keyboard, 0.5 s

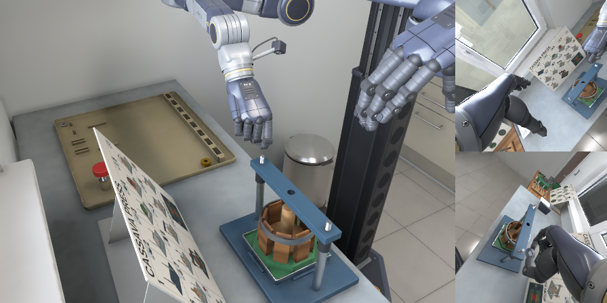R 57 491 702, 1 100 -2, 35 -2 -94, 11, tips 18 28 107, 18 64 108, 6 45 63, -10 42 56, -22 42 51. L 224 254 439, 0 100 0, 99 0 14, 96, tips 15 12 123, 21 -106 124, 4 -106 125, -13 -107 122, -28 -104 102. Base. Camera 725, 0 59 81, 100 1 0

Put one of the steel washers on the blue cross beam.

R> d69 s122 q5 x11
